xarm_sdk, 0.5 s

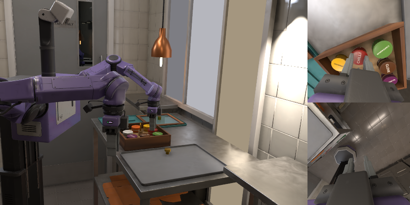R 450 -355 197, 0 0 -100, 6 -100 0, 32. L 483 314 68, 1 1 -100, -4 -100 -1, 32. Base. Camera 694 -1204 561, -13 97 -22, 99 15 4
right.set_servo_cartesian([450.0, -354.5, 197.4, 179.8, -0.3, 3.6])
right.set_gripper_position(290)
left.set_servo_cartesian([483.2, 314.2, 67.7, -179.7, -0.8, -2.2])
left.set_gripper_position(290)
base.move(0.0, 0.0, 0.0)

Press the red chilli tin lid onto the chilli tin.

right.set_servo_cartesian([453.4, -353.7, 196.6, 179.8, 0.0, 3.6])
left.set_servo_cartesian([483.0, 348.1, 82.7, -180.2, -0.3, -0.2])
base.move(0.1, 0.0, -0.1)
